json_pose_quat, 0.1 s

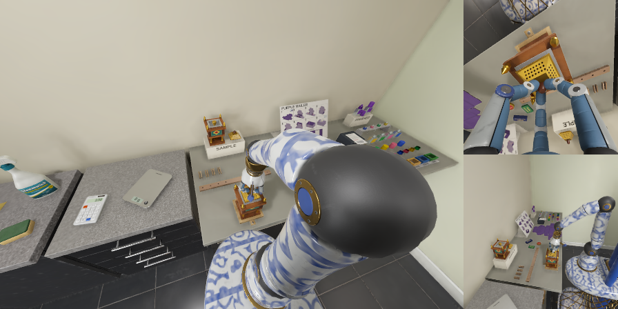R 351 -50 190, 12 -4 -99, 83 55 8, 10, tips 0 -11 146, 13 7 145, -11 7 146. Base. Camera 18 129 760, 69 -19 -70, -27 -96 0
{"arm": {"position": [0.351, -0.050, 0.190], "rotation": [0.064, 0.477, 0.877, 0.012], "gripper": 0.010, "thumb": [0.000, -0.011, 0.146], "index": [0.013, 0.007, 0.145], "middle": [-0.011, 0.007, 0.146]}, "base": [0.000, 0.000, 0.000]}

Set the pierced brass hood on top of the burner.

{"arm": {"position": [0.351, -0.050, 0.188], "gripper": 0.000, "thumb": [0.000, 0.006, 0.136], "index": [-0.009, -0.006, 0.130], "middle": [0.012, -0.005, 0.131]}}
